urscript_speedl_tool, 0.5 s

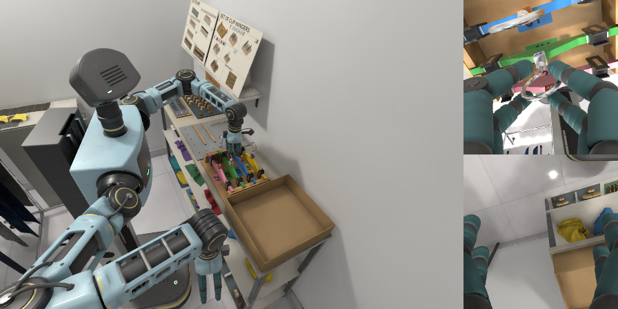R -20 659 244, 0 100 0, -20 0 98, 112, tips 19 -66 131, 19 66 131, -19 66 131, -19 -66 131. L 53 713 802, 0 100 1, 18 1 -98, 13, tips 18 14 131, 19 -15 131, -19 -16 132, -19 15 131. Base. Camera 874, 5 67 74, 100 -7 0

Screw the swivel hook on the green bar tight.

speedl(in_tool([0.000, 0.000, 0.000, 0.00, 0.00, 0.00]), a=5) # right
rq_move(0) # right
set_thumb([0.000, 0.000, 0.000]) # right
set_index([0.000, 0.000, 0.000]) # right
set_middle([0.000, 0.000, 0.000]) # right
set_ring([0.000, 0.000, 0.000]) # right
speedl(in_tool([-0.002, 0.001, -0.002, 0.00, 0.00, 2.12]), a=5) # left
rq_move(223) # left
set_thumb([0.000, 0.000, 0.000]) # left
set_index([0.000, 0.000, 0.000]) # left
set_middle([0.000, 0.000, -0.002]) # left
set_ring([0.000, 0.000, 0.000]) # left
set_base([0.000, 0.000, 0.000])
